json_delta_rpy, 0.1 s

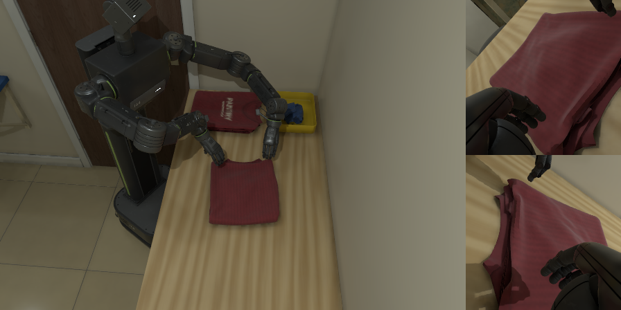R 417 57 73, -8 -1 -100, 99 9 -8, 70, tips 12 -2 104, 18 81 105, 3 81 105, -11 81 102, -23 81 90. L 578 232 77, -2 6 -100, -40 91 6, 71, tips 13 3 104, 18 -81 105, 4 -81 105, -11 -82 102, -23 -79 90. Base. Camera 1097 -700 1265, -39 52 -76, 79 61 1

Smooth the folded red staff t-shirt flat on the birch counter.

{"right": {"position": {"x": 12.9, "y": -5.9, "z": -0.7}, "rotation": {"roll": 0.0, "pitch": -0.4, "yaw": 0.1}, "grip": 0.86}, "left": {"position": {"x": -2.0, "y": -5.6, "z": -0.9}, "rotation": {"roll": -1.1, "pitch": -0.4, "yaw": 0.7}}}
